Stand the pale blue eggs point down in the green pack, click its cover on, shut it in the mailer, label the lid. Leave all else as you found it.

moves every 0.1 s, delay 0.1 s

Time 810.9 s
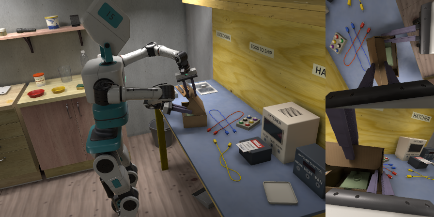C526 R523691629594533495494503400013e489633573 L529677653520598500402520502034e470609713

R479493494e499482513
R479492485e499478510 L501503500499499499500
R485492470e501470501 L500504500499499497500e499501503
R494492456e501462492 L499506500500500495500e496499507
R500492448e501464482 L496510500500500491500e493499512
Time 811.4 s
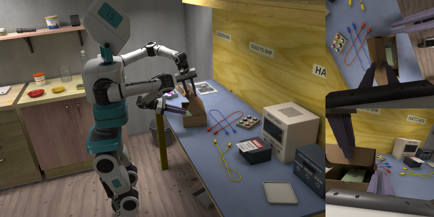C526 R514687620595532496495503400013e489622577 L528677653523597500403523502034e469609714

R502491448e502474471 L494512501500500487500
R502493457e502483470 L492514501500500485500
R502496469e501489477 L492515501500499485500
R502498485 L493516501500499485500
L494517501500500485500
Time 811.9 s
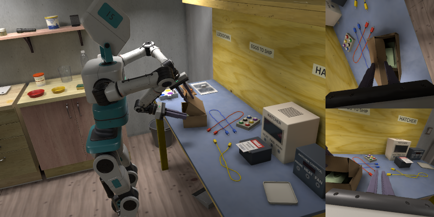C526 R514683598594533496495503400013e489609564 L524683653548588499412548501034e465609722

R501500499 L495516501500500485500
L496515501500500487516
L498512501500500491500
L499509501499500494500
hold
